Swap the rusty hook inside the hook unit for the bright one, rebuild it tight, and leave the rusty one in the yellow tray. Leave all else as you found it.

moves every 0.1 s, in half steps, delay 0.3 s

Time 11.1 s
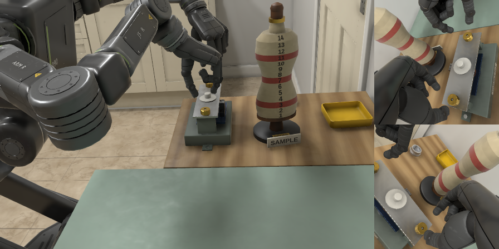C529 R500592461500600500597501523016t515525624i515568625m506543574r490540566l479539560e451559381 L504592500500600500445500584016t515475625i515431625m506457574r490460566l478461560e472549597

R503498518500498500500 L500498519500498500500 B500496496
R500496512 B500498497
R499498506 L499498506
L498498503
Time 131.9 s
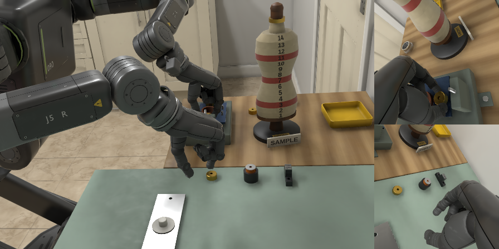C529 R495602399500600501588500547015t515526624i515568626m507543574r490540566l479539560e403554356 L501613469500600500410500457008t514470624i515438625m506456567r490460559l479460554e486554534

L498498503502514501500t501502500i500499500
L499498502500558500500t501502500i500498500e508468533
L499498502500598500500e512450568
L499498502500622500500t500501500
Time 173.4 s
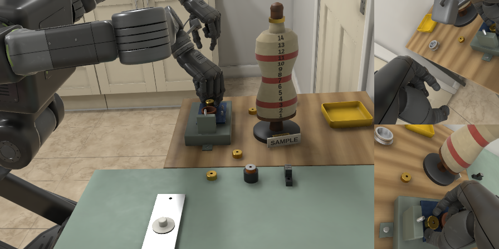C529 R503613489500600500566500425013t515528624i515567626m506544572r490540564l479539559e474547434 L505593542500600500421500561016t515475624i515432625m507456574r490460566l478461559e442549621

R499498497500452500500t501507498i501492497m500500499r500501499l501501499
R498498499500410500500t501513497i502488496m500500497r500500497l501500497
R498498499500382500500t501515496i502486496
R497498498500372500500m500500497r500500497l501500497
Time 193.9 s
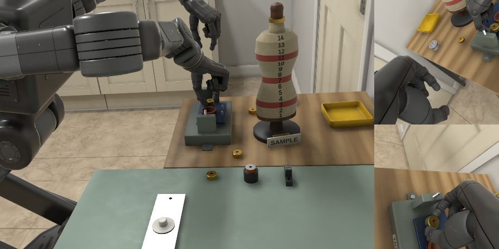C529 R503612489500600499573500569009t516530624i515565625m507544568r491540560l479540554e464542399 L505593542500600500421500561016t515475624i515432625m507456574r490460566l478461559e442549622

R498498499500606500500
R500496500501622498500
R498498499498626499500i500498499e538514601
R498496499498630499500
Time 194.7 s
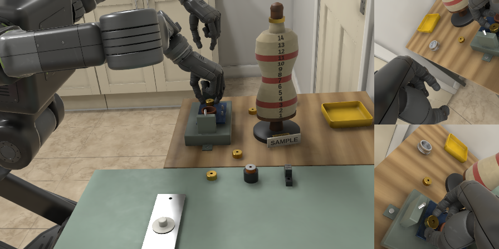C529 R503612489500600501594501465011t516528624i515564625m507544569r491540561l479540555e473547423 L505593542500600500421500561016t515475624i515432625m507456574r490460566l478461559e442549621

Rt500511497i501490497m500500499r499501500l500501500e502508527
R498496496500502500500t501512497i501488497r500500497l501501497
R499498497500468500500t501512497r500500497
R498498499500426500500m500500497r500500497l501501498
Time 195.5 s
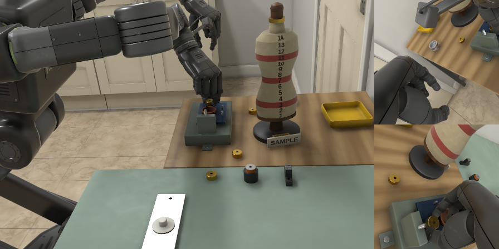C529 R503612489500600500575500434008t515530624i515563624m507544568r490540561l479541555e474546427 L505593542500600500421500561016t515475624i515432625m507456574r490460566l478461559e442549621

R498498499501374498500m500501497r500501498l500501498
R497498498503382499500e464496414
R497498498502392501500t499509498i501492498
R498498499502424501500t500503499i501497499m500499501l500500501
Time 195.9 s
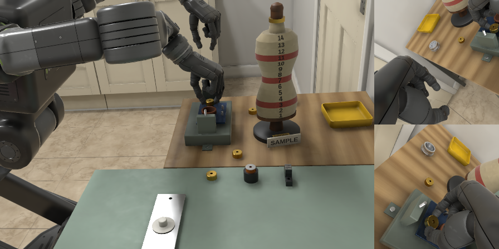C529 R503612489499600499599501511007t517531624i516563625m507544565r490541558l478541553e468543407 L505593541500600500421500561016t515475624i515432625m507456574r490460566l478461559e442549621

R498498499503456499500t500499500i500499500r500500501
R498498499503482499500t500498500i500501500l500499501
hold
hold
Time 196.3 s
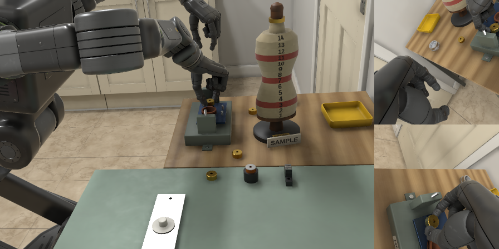C529 R503612489500600499574501567008t516531624i516564625m507544563r490542557l478541552e464542399 L505593542500600500421500561016t515475624i515432625m507456574r490460566l478461559e442549621

Ri501499500
hold
R498498499500504500500
R497498501500510500500i500499499
R497500501499534502500
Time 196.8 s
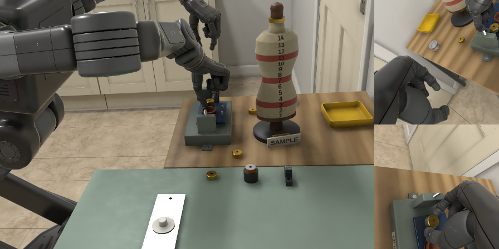C529 R503612489500600500571500570010t517529624i516565625m507544564r490542558l478540553e464542398 L505593542500600500421500561016t515475624i515432625m507456574r490460566l478461559e442549621

R497500501499570502500i500499499
R498498499500600500500
R498496499499618497500
R499496497499626497500i500498500e538510599
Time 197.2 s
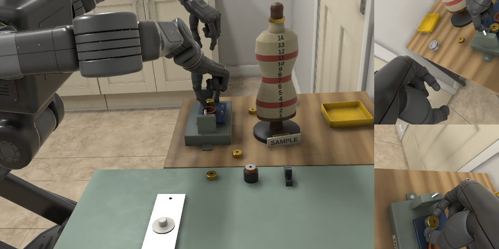C529 R503612489499600500584501554010t516529624i516565624m507544564r490542558l478540553e465543401 L505593542500600500421500561016t515475624i515432625m507456574r490460566l478461559e442549621

R499496497498628499500t499501500i500501501m499500510r500499508l501499507
R499498497498630499500t499507499i500497500m499500508r500499507l501499506e529518612
R498498499499630502500t500512497i501492498m500500503r500500502l501500502e521514614
R498498499498618499500t501513496i501490497m500500497r500500497l501501498e511492603
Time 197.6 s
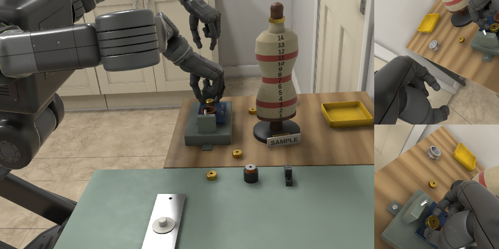C529 R503612489500600501598500479010t516529624i516565625m507543566r490541559l478540554e472546417 L505593542500600500421500561016t515475624i515432625m507456574r490460566l478461559e442549621

R498496499498584499500r500500497
R499496497498544499500t503513497i501489497m500500497r500500497l501501498
R499496497499510502500m500500497l500500498
R499496497500478500500m500500497r500500497l500500498
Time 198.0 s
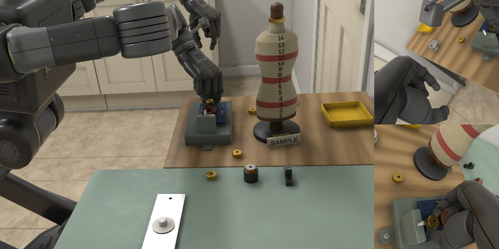C529 R503612489501600500558500419007t514531623i516564625m506543569r490541561l479540556e474546435 L505593542500600500421500561016t515475624i515432625m507456574r490460566l478461559e442549621

R499498497500434500500t503514496i501490497m500500497r500501497l500500498
R499498497502396501500
R499498497502376501500m500501498l500501498
R499498497500370500500
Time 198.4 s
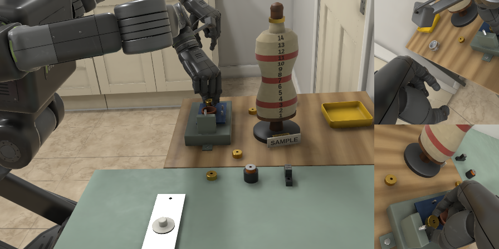C529 R503612489500600500566500425007t515531624i515563625m506543565r490541558l479540553e474545433 L505593542500600500421500561016t515475624i515432625m507456574r490460566l478461559e442549621

R499498497500370500500t501513496m500501499r499501499
R498498499500370500500
R498498499503378499500e464500410
R498498499503386499500t500511497i502491498
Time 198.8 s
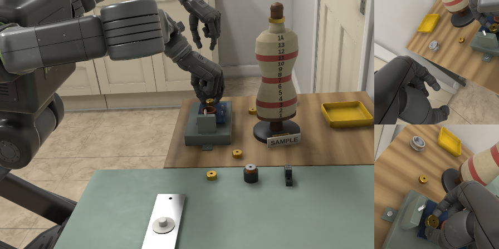C529 R503612489499600499600501496007t516531624i515563625m506544563r490542557l478541551e470543414 L505593541500600500421500561016t515475624i515432625m507456574r490460566l478461559e442549621

R498498499503416499500t500504499i501496499
R498496499503448499500t500499500i500499500
R498498499503482499500t500498500i500501500
R498498499500506500500
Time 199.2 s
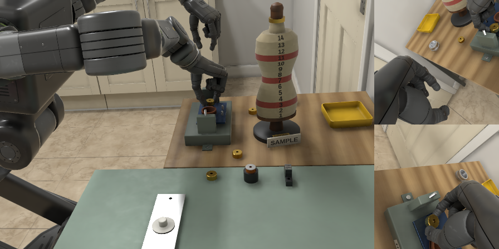C529 R503612489500600499578501563008t516531624i516564625m506545563r490542556l478541551e465542400 L505593542500600500421500561016t515475624i515432625m507456574r490460566l478461559e442549621

R497498498500544500500
R496498500500580500500
R497498501500608500500
R500498500500620500500
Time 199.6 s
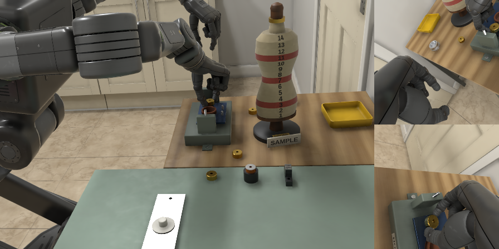C529 R503612489500600499578501562011t516529624i516566625m506545563r490542556l478541551e465543399 L505593542500600500421500561016t515475624i515432625m507456574r490460566l478461559e442549622

R500498500498628499500e538506606
R499496497498630499500
R498496499498630499500
R497498498498630499500i499499500e519510610
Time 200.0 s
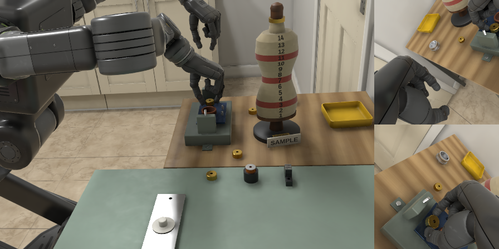C529 R503612489499600501600501494011t516529624i516566625m506545563r490542556l478541551e471546413 L505593542500600500421500561016t515475624i515432625m507456574r490460566l478461559e442549621

R498498499497610501500t499500500i499497500m500499511r500498510l501498508e510490598
R498496499497572501500i500497500
Ri500496500e501508524
R498498496500500500500t500502500i500498500
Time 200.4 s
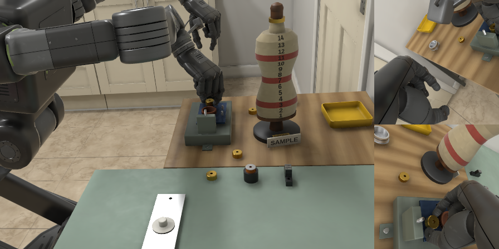C529 R503612489500600500564500423011t516528624i515565625m506544565r490542558l478541553e474547433 L505593542500600500421500561016t515475624i515432625m507456574r490460566l478461559e442549621

R497498498500464500500t501507498i501493498m500500499r500500499l500500499
R498498499500422500500t501511497i501491497m500500497r500500497l500500497
R498498499500388500500t501506499i501495499
R499498497501374498500t500505499i501494498m500500497r500500497l501501497
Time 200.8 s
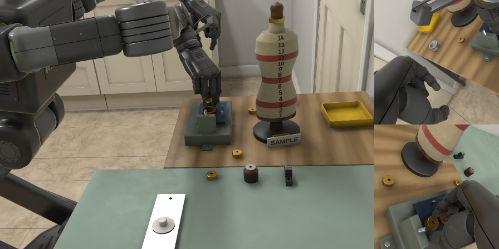C529 R503612489500600500559500419009t515529624i515563625m506543573r490540566l479539559e474547434 L505593541500600500421500561016t515475624i515432625m507456574r490460566l478461559e442549621

R497498498501370498500m500500497r500500497e473482392
R497498498502370501500t499507498m500500497l501501498
R497498498500374500500t499508498i501492498m500500497r500500497l500500498
R497498498502384501500t499509498i502490498m500500497l500500498e465494417
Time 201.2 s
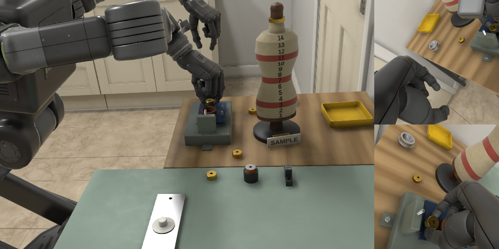C529 R503612489500600500598500482008t516530624i515563625m507544570r490540562l479540556e471544417 L505593541500600500421500561016t515475624i515432625m507456574r490460566l478461559e442549621

R497498498502396501500t499507498i501492498m500500498
R498498499502426501500t500501500i500497499m500500501r500500501l500500501
R498498499503460499500t500498500i500500499m500500502
R498498499502492501500t500498500i500501500
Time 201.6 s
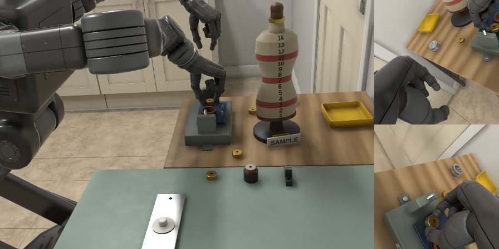C529 R503612489500600499583501556007t516531624i515564626m507544566r490540559l478540553e465542401 L505593542500600500421500561016t515475624i515432625m507456574r490460566l478461559e442549621

R498498499502518501500
R498498499500554500500t500499500
R498500499500588500500
R498498499500614500500
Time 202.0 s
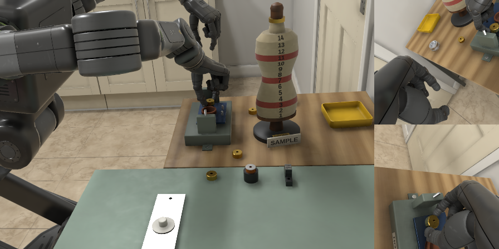C529 R503612489500600500575500566010t516529624i515566625m507544568r490540561l478540555e464542399 L505593542500600500421500561016t515475624i515432625m507456574r490460566l478461559e442549621

R500498500500624500500i500499499
R500496500498628499500e538512609
R498498499498628499500
R498496499498630499500e525518615
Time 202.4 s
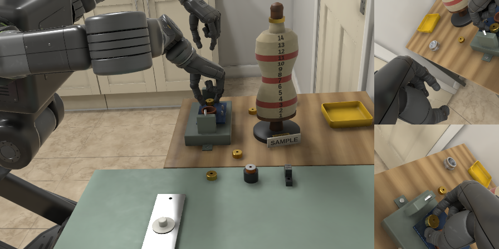C529 R503612489499600501600501507011t516529624i515566625m507544568r490540561l478540555e469545410 L505593542500600500421500561016t515475624i515432625m507456574r490460566l478461559e442549621

R497498498497628501500t499501501i500501501m499500506r500500506l501499505e515496613
R497496498497598501500t499499500i500498501
R497496498498562499500
R497498498500526500500i500495500r500500501
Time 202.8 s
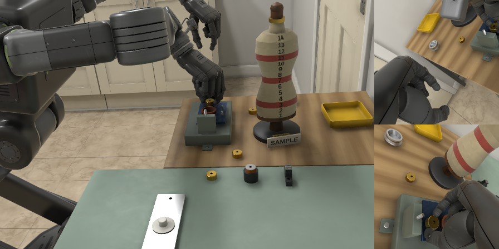C529 R503612489500600501573501432011t516528624i515566625m507543569r490540562l478540556e474547429 L505593542500600500421500561016t515475624i515432625m507456574r490460566l478461559e442549621

Rt500502500i500498499m500500501
R498498499t501507499i501494498m500500499r500500499l500500499
Rt501509498i501492497m500500497r500500497l500500497
Ri501492498l501500497
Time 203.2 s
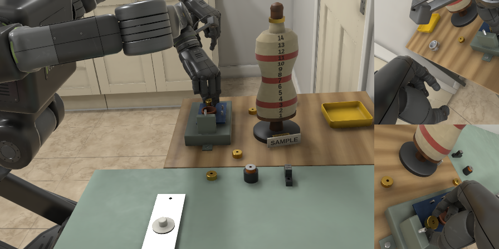C529 R503612489500600500551500414011t515527624i515563626m506544574r490540566l479539559e474547436 L505593541500600500421500561016t515475624i515432625m507456574r490460566l478461559e442549621

R498498499500498500500i501492498m500500497r500500497
R498498499500490500500m500500497r500500497l501501498
R498498499500468500500t501508498m500500497l500500498
R498498499500428500500i501491497m500500497r500500497l500500498
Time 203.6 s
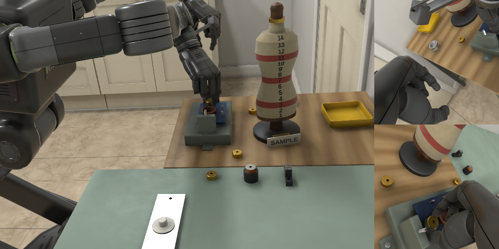C529 R503612489500600500552500414008t514530624i515563625m506544571r490540563l479539557e474547436 L505593542500600500421500561016t515475624i515432625m507456574r490460566l478461559e442549621

R499498497501394498500m500500497r500500497l500500498e489474423
R498498499501376498500t501508498m500500497l500501498
R497498498500372500500t501509498m500500497r500501497l500501498e475478393
R497498498500372500500i501491498m500500497l500501498e468484393
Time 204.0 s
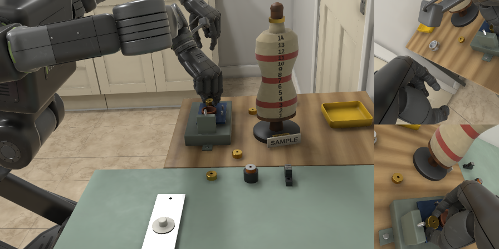C529 R503612489500600500580500440008t515530624i515562625m506544567r490540560l479540554e474545428 L505593542500600500421500561016t515475624i515432625m507456574r490460566l478461559e442549621

R497498498502374501500t500510497i502489497m500501498
R497498498502382501500t499511497i502487496m500501498r500501499l500501499e464492414
R497498498502394501500t499509498i502488497m500501499e470482442
R498498499502420501500t500503499i501495499
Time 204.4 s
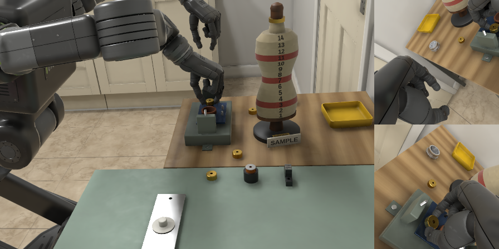C529 R503612489500600499598500520008t516531624i515563625m506544564r490541557l478541552e468541408 L505593542500600500421500561016t515475624i515432625m507456574r490460566l478461559e442549621

R498498499503450499500t500499500i500500499m500499501r500499500l500499500
R498498499502484501500t500498500i500501500
R497500498500508500500t500498500i500502500
R498500499500548500500e511530512
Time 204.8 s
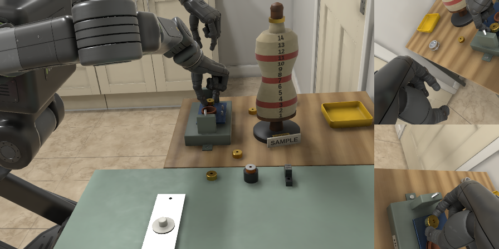C529 R503612489500600500573500568009t516530624i515564625m506545563r490541557l478541551e464539400 L505593542500600500421500561016t515475624i515432625m507456574r490460566l478461559e442549622

R498500499500586500500e523546531
R498498499500616500500
R500498500500626500500e538518590
R500496500499630497500
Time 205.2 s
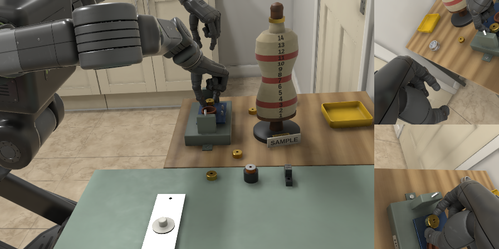C529 R503612489499600500588501548012t516528624i515566626m506544564r490540557l478541551e466543402 L505593542500600500421500561016t515475624i515432625m507456574r490460566l478461559e442549621

R498496499498630499500m500500501r500500501l501500501e533512614
R498498499498630499500m500500502r500500502
R498498499497628501500t499500501i500499500m500499508r500500506l501499507e516498614
R497498498497602501500t499501501i500495500m500500510r500500508l500499508e508490590
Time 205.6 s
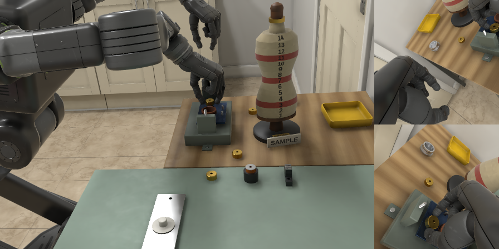C529 R503612489500600501595501468012t516528624i515566625m506544564r490540557l478540551e472547419 L505593542500600500421500561016t515475624i515432625m507456574r490460566l478461559e442549621

R497496498498564499500t499499500m500500508l500499506
R497498498498524499500t500499500i500495500e501512517
R497498498500496500500t500505499i500496499
R498498499500456500500t501511498i501491497m500500498r499500499l500500499
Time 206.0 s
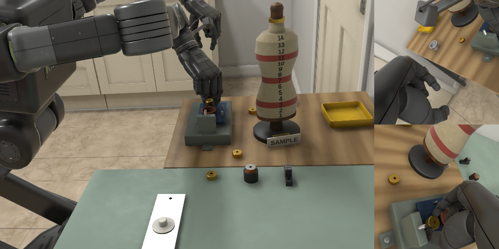C529 R503612489500600500555500417011t515528625i515564626m506543573r491540565l479539559e474546435 L505593542500600500421500561016t515475624i515432625m507456574r490460566l478461559e442549621

R498498499500414500500t501516496i502487495m500500497r500500497l501500497
R498498499500382500500i502486495m500500497
R498496499500372500500t501514496i502485495m500500497r500500497
R498496499502370501500t501514496m500500497r500500497l501500498e471482390
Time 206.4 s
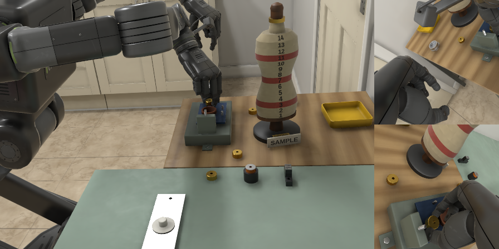C529 R503612489500600500572500431008t515530624i515562625m506544573r490540564l479539558e474546430 L505593542500600500421500561016t515475624i515432625m507456574r490460566l478461559e442549621

R497498498502372501500m500500497l500500498
R497496498500374500500i502486496m500500497r500500497l500500498
R497496498500380500500t500514496m500500497r500500497l500500498e466492422
R497494498503400499500e472478450
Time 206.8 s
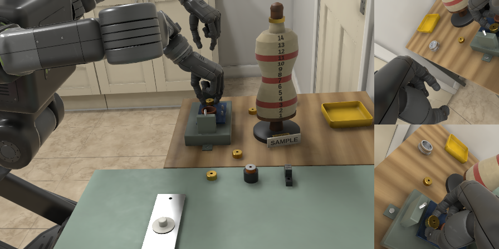C529 R504612489499600500600501507007t516530624i515562625m507544569r490540561l479539555e469543411 L505593541500600500421500561016t515475624i515432625m507456574r490460566l478461559e442549621

R498492499503434499500t500512496m500500497r500501498l500501498
R498492499503466499500e492498486
Ri503484494m500500497
R499498497i503484495m500501498r499501499l500501499
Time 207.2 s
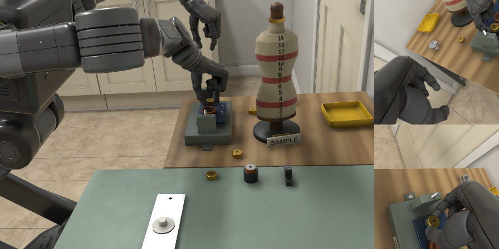C529 R503612489500600499575500567007t515531624i515563626m507544566r491540558l479540553e464540400 L505593542500600500421500561016t515475624i515432625m507456574r490460566l478461559e442549621

Ri502485495
hold
R498496499t501513496r500501499l500501499
R498480499
